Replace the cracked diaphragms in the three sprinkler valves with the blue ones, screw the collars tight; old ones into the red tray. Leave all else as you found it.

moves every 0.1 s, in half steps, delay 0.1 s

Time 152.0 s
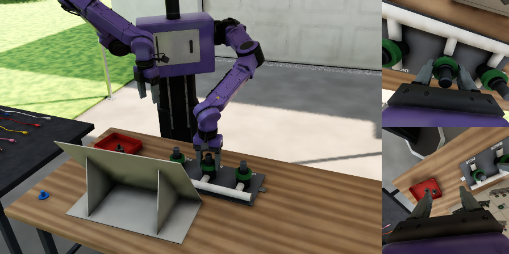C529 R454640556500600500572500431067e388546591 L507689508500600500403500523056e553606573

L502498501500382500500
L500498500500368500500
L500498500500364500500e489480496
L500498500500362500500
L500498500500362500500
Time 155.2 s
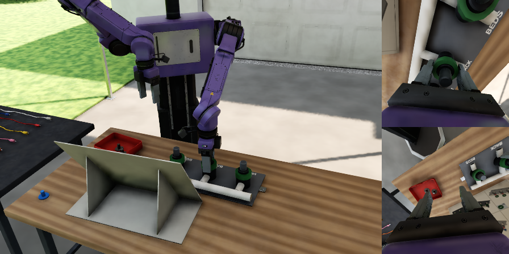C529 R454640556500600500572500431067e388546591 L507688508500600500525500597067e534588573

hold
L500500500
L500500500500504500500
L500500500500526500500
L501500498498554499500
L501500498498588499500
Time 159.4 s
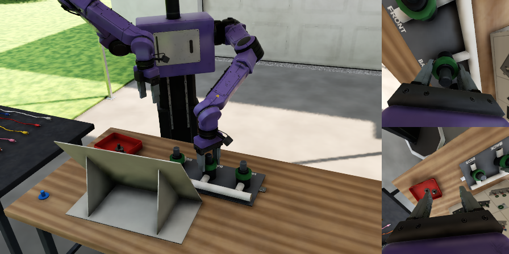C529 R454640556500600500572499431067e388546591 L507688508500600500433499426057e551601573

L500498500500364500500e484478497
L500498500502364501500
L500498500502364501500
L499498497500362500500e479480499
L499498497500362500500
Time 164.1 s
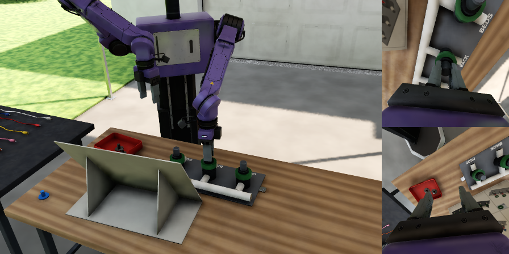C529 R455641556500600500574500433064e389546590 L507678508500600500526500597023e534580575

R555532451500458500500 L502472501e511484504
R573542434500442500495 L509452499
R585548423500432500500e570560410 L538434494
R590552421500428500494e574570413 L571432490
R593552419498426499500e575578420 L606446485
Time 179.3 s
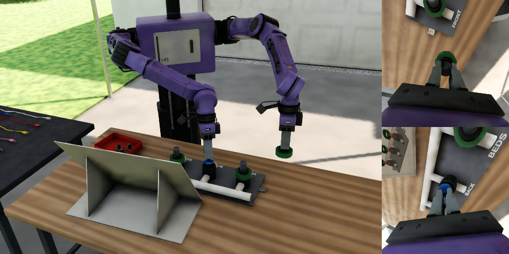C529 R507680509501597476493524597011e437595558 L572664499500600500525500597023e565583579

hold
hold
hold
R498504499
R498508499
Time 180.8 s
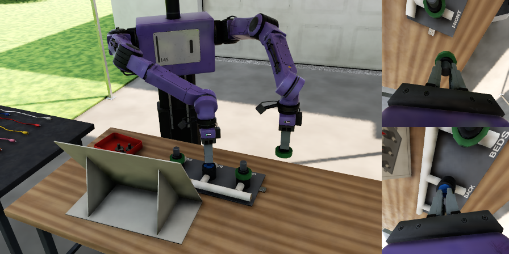C529 R507684509501598483493517598011e440600558 L572664499500600500525500597023e565583579

R499508496521500501500
R501508496521500501500
R501506496516500501500
R500506500510500501500
R500502500
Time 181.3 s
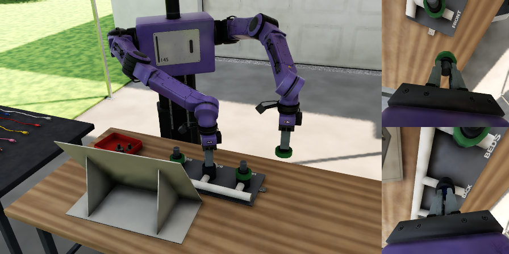C529 R507686508500600499493501600011e446608561 L572664499500600500525500597023e565583579

hold
hold
hold
R500500500501500498517
hold
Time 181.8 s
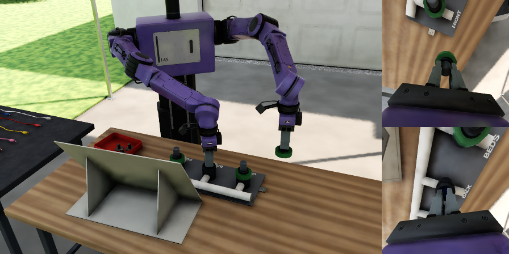C529 R507686508500600499493501600014e447608561 L572664499500600500525500597023e565583579

hold
hold
R497494501 L493498502
R497474501 L471498505
R491450501499500502505 L438498509497500501500
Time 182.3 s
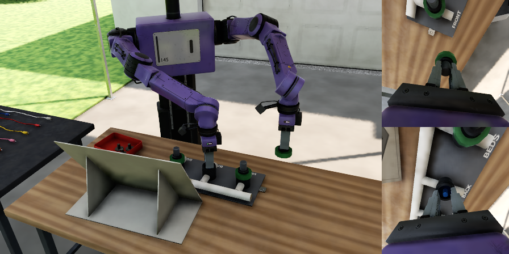C529 R507685508500600500493500600028e445607561 L570664499500600500525500597023e565582579

R466428506e446448478 L400498515
R434426509502500501514e405438474 L373498519496500501500
R396444514e376438473 L358498522496500501500
R372468516503500499510e362448483 L351498524495500503500
R358488520e358460495 L351498522495500503500
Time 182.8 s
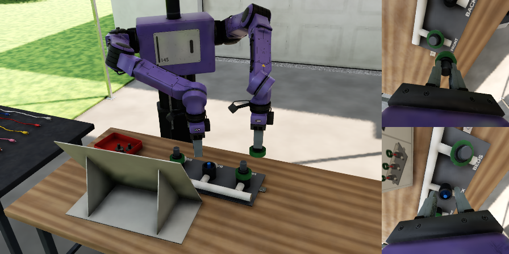C529 R492672510500600499493501600054e425594556 L543664503500600497525503597023e555572579

R360496521502500501509e363474507 L353500522
R365500520e372480518 L358506522496500501500
R375500519502500501504e387488523 L369516519
R400502515 L396538516497500503500
R429502512 L427556511
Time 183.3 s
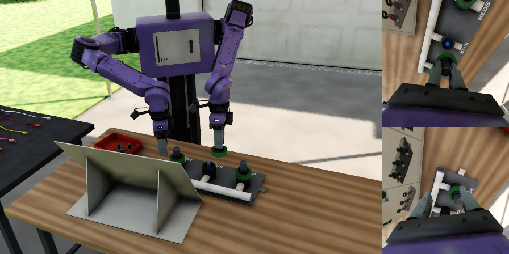C529 R463671514501600499493501600067e397589559 L512667507499600494525506597023e539570579

R463502504 L465566505
L489560501
L502544501498500499500
L502526501
L499514502
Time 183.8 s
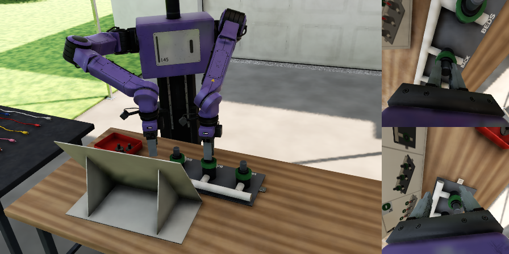C529 R458671514500600500493500600067e393589560 L508679508498600493525507597023e535577576

L499508502
L501504504
L502504507502500501500
L503504503506500500500
L500506500511500497500
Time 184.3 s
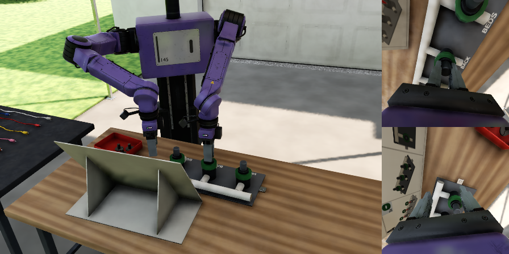C529 R458671514500600500493500600067e393589560 L508680508498600494525506597023e535578576

L499508497511500497500
L497508497507500498500
hold
hold
L501502498
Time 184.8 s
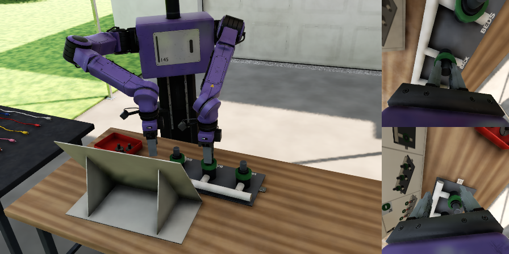C529 R458671515500600500493500600067e393589560 L507681508500600500525500597023e534582574

L501502498500500500500
hold
hold
L500502500500500500540
L500502500500500500540
L500502500500500500533
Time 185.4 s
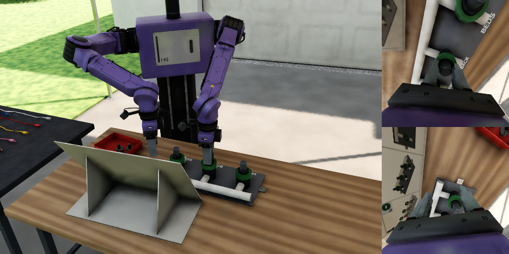C529 R458671515500600500493500600067e393589560 L507682508500600500525500597063e534582574

hold
hold
hold
L500502500500506500500
L501514498500520500500
L501524498500534500500
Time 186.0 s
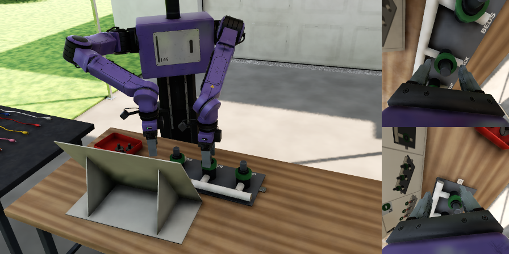C529 R458671515500600500493500600067e393589560 L507682508500600500527500596067e534583574

L500532500500542500500
L500528500500538500500
L500518500500524500500
hold
L500502500
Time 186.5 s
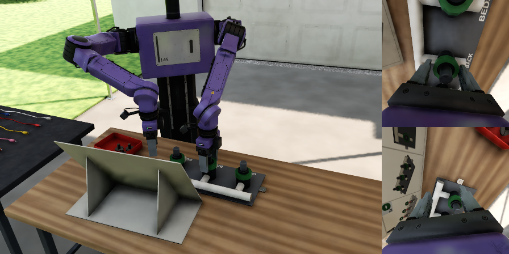C529 R458671514500600500493500600067e393589560 L507687508500600500551500586067e535588573

hold
L500500500500500500475
hold
hold
hold
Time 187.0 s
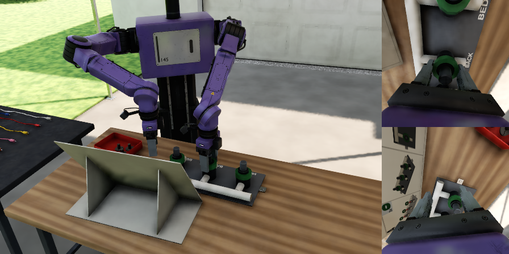C529 R458671515500600500493500600067e393589560 L507688508500600500551500586057e535588573

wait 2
L499498497498530499500e513504498
L498498499498562499500
L498500499500596500500
L500500500499618502500
L500500500499632502500
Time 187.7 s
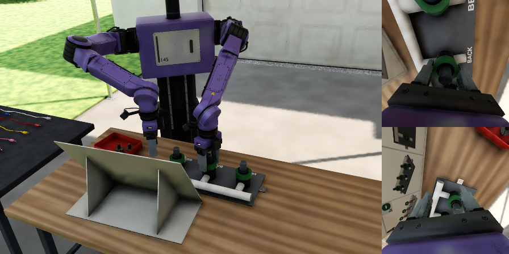C529 R458671514500600500493500600067e393589560 L507688508500600500581500558057e538590573

L500500500500636500500
L500500500500636500500e528522497
L500500500500636500500
L502500501500636500500
L502500501500636500500
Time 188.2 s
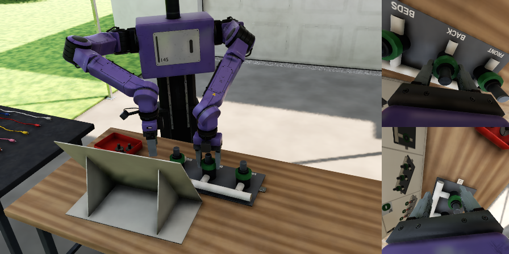C529 R458671514500600500493500600067e393589560 L507688508500600500590500456057e544594572

L502500501500636500500e523522499
L503500499500636500500
L503500499500636500500
L503500499500634500500e518522502
L503500499500636500500
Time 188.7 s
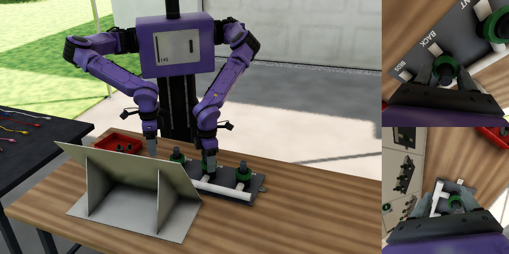C529 R458671515500600500493500600067e393589560 L507688508500600500504500400057e549598572

L503500497500636500500
Re500502500 L503500497500636500500e514524503
L503500497500636500500
L503500497500636500500
L503500497500636500500e511522504
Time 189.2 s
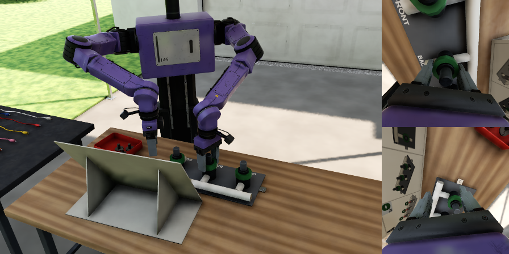C529 R458671515500600500493500600067e393589560 L507688508500600500414500449057e552603573

L504500495498636499500
L502500494498632499500
L502500494498616499500
L501500496498594499500e506516502
L501500496498558499500
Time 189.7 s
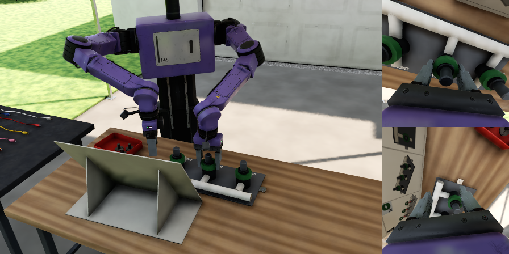C529 R458671515500600500493500600067e393589560 L507688508500600500411500545057e554607573

L499498496498526499510
hold
L499500497
hold
L499500502500494500500
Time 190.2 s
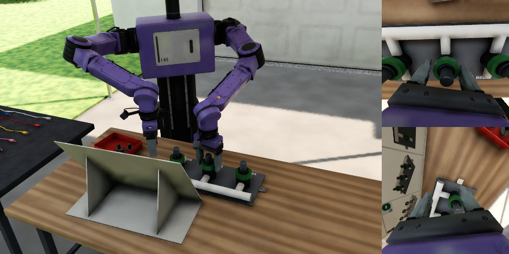C529 R458671514500600500493500600067e393589560 L507688508500600500420500561067e554608573

L499500502500470500500
L500500500500440500500
L500500500500406500500
L500500500500382500500e494488498
L500498500500370500500
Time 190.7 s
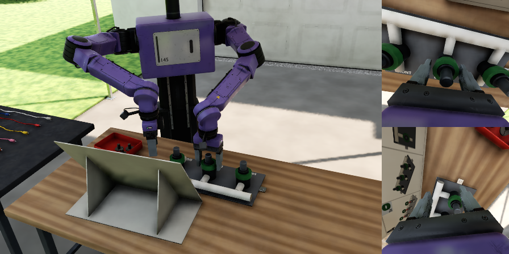C529 R458671514500600500493500600067e393589560 L507688508500600500403500523067e553606573

L499500502500366500500
L500498500500364500500
L500498500500364500500e490480499
L500498500500364500500
L500500500500364500500
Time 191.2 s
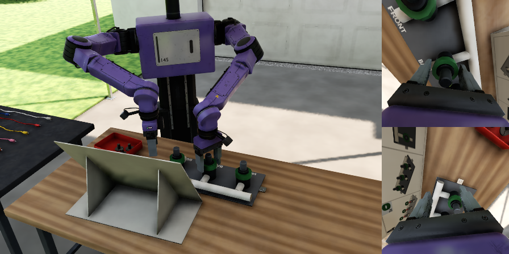C529 R458671515500600500493500600067e393589560 L507688508500600500433500426067e551601572

L500500500500364500500
L500500500500364500500e487482500
L500498500500364500500
L500500500500364500500
L500500500499364502500
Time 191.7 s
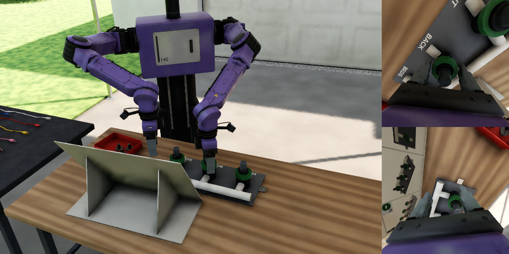C529 R458671515500600500493500600067e393589560 L507688508500600500533500406067e547597572

L500498500499364502500e483478501
L502498501500364500500
L500498500500364500500
L500500500500364500500e478484501
L499500502500364500500
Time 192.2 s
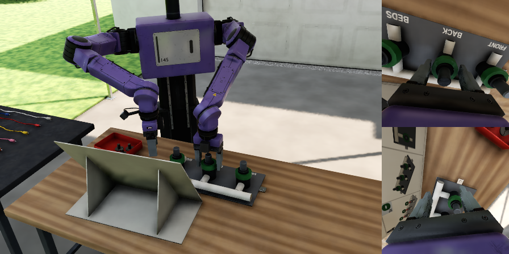C529 R458671515500600500493500600067e393589560 L507688508500600499599500485067e542592572

L500500500502364501500
L500498500500368500500
L500500500500384500500
L500498500500408500500
L499500502499444502500
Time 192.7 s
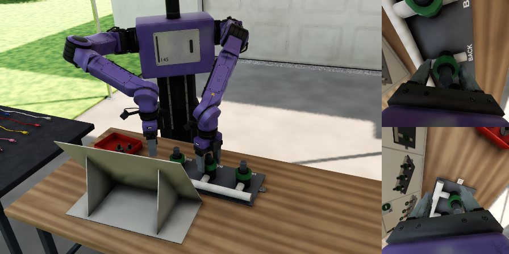C529 R458671514500600500493500600067e393589560 L507688508500600500566500575067e536589573

L502500501500474500475
L500500500500494500500
hold
hold
L501500498498506499500
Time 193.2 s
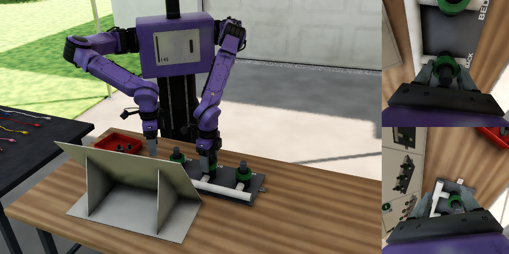C529 R458671515500600500493500600067e393589560 L507688508500600500551500586057e535588573

L501500498500530500500e513504500
L501500498500560500500
L501500498500594500500
L500500500500618500500
L500500500500632500500e531520496
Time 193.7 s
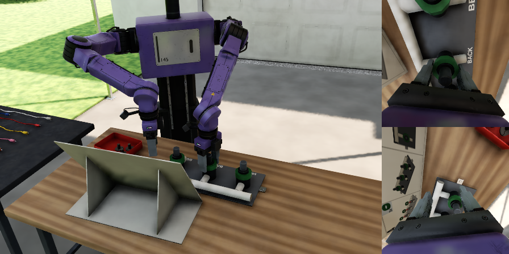C529 R458671515500600500493500600067e393589560 L507688508500600500581500558057e538590573

L500500500500636500500
L500500500500636500500
L500500500500636500500
L502500501500636500500
L502500501500636500500e523520499
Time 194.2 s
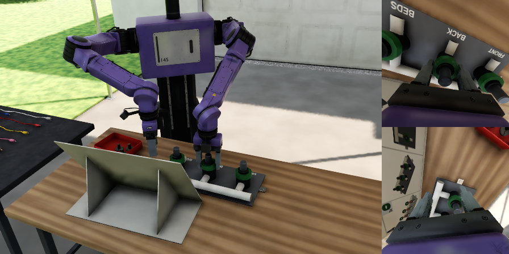C529 R458671515500600500493500600067e393589560 L507688508500600500590500457057e544594572

L503500499500636500500
L503500499500636500500
L503500499500636500500e519526500
L503500499500636500500
L503500499500636500500
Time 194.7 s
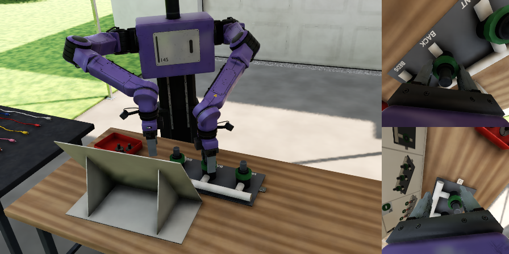C529 R458671515500600500493500600067e393589560 L507688508500600500504500400057e549599572

L503500497500636500500
Re500498500 L503500497500636500500e514524503
L503500497500636500500
L503500497500636500500
L503500497500636500500e511524504
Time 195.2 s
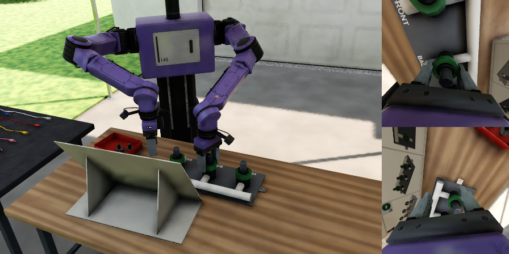C529 R458671515500600500493500600067e393589560 L507689508500600500414500449057e552604573

L501500496498634499500
L501500496498632499500
L501500496500616500500
L501500496500594500500
L501500496498558499500e506514502
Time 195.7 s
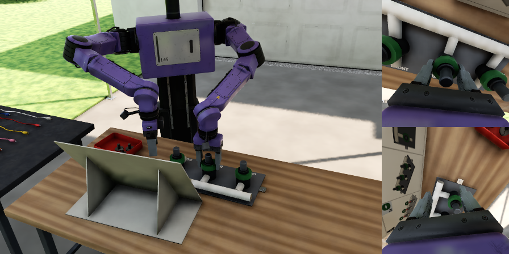C529 R458671515500600500493500600067e393589560 L507689508500600500411500545057e553608573

hold
hold
hold
L500500500500500500500
hold
hold
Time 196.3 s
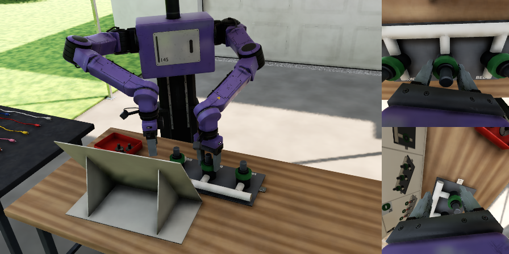C529 R458671515500600500493500600067e393589560 L507689508500600500421500561057e554609573

hold
L500500500500500500500
hold
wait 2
L500500500500500500510
hold
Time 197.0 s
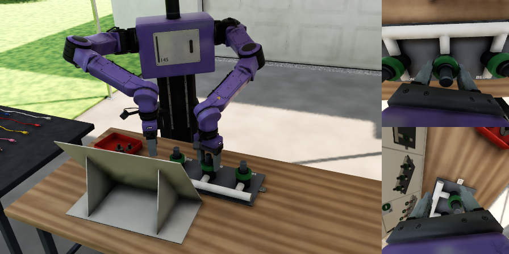C529 R458671515500600500493500600067e393589560 L507689508500600500421500561067e554609573

hold
L500500500500480500500
L499500497498452499500
L499498497498418499500
L499498497500390500500e492486497
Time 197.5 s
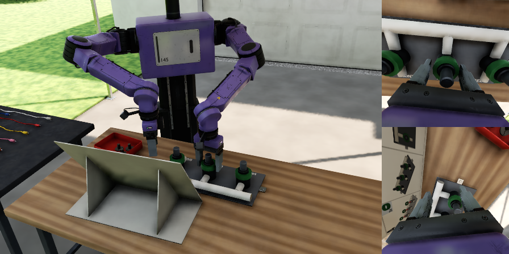C529 R458671515500600500493500600067e393589560 L507689508500600499408500539067e553608573

L500500500500372500500
L500500500500364500500
L500500500500364500500e491484497
L500498500500364500500
L500498500500364500500
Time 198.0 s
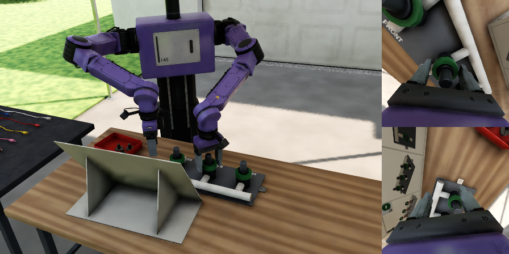C529 R458671515500600500493500600067e393589560 L507689508500600500420500440067e551604573

L502498501500364500500
L500500500500364500500e491482501
L500500500500364500500
L500500500500364500500
L500498500500364500500
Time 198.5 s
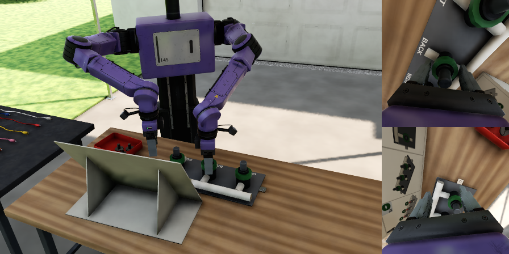C529 R458671515500600500493500600067e393589560 L507689508500600500515500401067e548599572

L500498500499364502500e485478499
L500500500499364502500
L499500502500366500500
L500500500502366501500e480484502
L500498500500364500500
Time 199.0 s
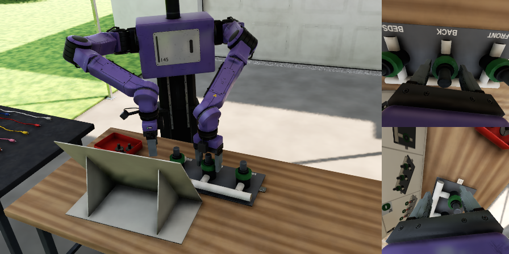C529 R458671515500600500493500600067e393589560 L507689508500600500594500465067e544594572

L500500500500364500500
L500498500500364500500
L502500501499364502500e478484501
L500498500499376502500
L499500502500396500500
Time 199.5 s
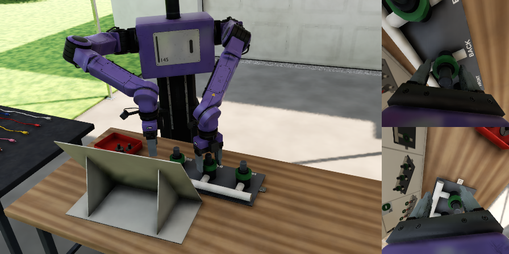C529 R458671515500600500493500600067e393589560 L507689508500600500576500565067e539590573

L500498500500428500500
L500500500500464500475
L500500500500488500500
hold
hold
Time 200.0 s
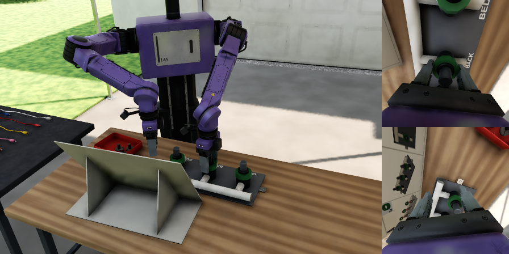C529 R458671515500600500493500600067e393589560 L508689508500600500551500586057e536589573

hold
L498500499500518500500
L498500499500546500500
L498500499500582500500
L498500499500612500500e528516497
L500500500500630500500
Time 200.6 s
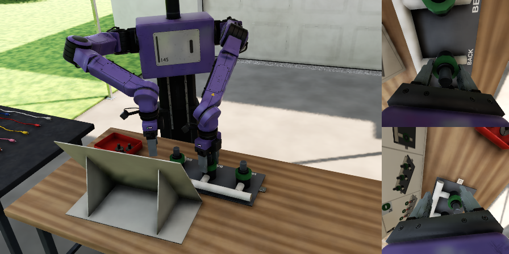C529 R458671515500600500493500600067e393589560 L507689508500600500576500565057e539590573

L500500500500636500500
L500500500500636500500
L500500500500636500500
L502500501500636500500e528524499
L502500501500636500500
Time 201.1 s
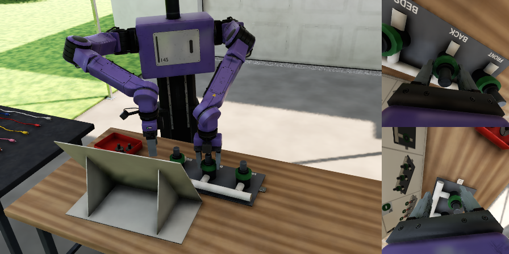C529 R458671515500600500493500600067e393589560 L507689508500600500593500464057e544594572

L502500501500636500500
L502500501500636500500
L503500499500636500500e517526499
L503500499500636500500
L503500499500636500500
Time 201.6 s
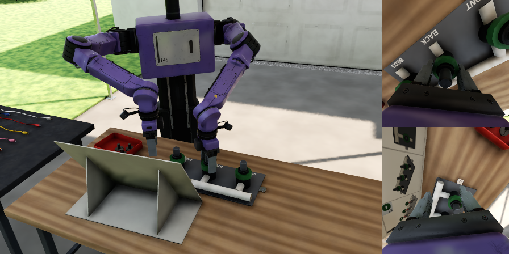C529 R458671515500600500493500600067e393589560 L507689508500600500513500401057e549600572

L505500497500636500500
Re500500500 L503500497500634500500e514524503
L503500497498634499500
L503500497498636499500
L504500495498636499500e508522501
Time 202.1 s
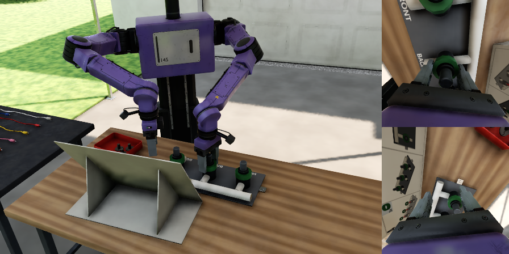C529 R458671515500600500493500600067e393589560 L507689508500600500419500441057e552604573

L504500495498636499500
L502500494498636499500
L502500494498624499500
L502500494498604499500e506518502
L501500496500572500500
